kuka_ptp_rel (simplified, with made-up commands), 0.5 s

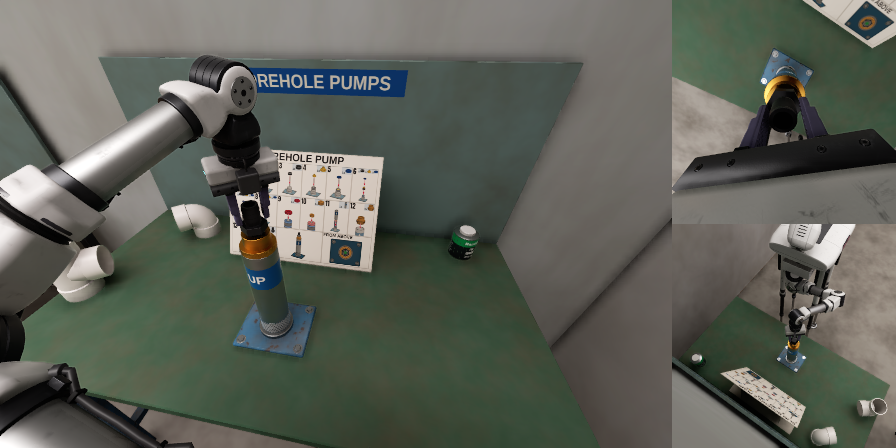R joints -82 110 64 102 70 106 -62, 649 205 373, 11 7 -99, 57 -82 0, 42. Torso joints 687. Base. Head 5 36. Camera 257 8 647, 80 7 -59, 9 -100 0

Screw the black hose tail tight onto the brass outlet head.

PTP_REL {A1 1.85, A2 1.39, A3 2.80, A4 -4.86, A5 -4.87, A6 2.16, A7 -7.71}
